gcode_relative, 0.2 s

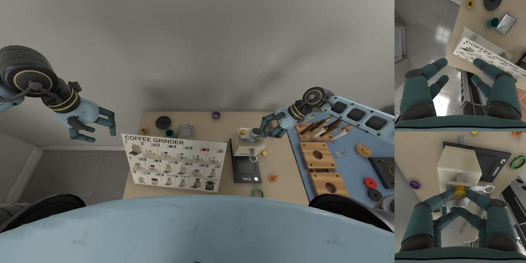R 421 -299 958, -6 43 -90, -99 -14 0, 18, tips 19 -17 130, 19 17 131, -19 3 127, -19 -6 127. L 332 297 1125, 0 0 -100, 35 -94 0, 44, tips 19 30 131, 19 -30 131, -19 -31 131, -19 30 131. Base. Head 0 62. Camera 118 0 1525, 47 0 -88, 0 -100 0

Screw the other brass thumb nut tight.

T1 G91 G1 X3.2 Y0.4 Z0.3 A0.6 B-0.3 C-11.4 S2.8
T2 G91 G1 X0.0 Y0.0 Z0.0 A0.0 B0.0 C0.0 S44.9
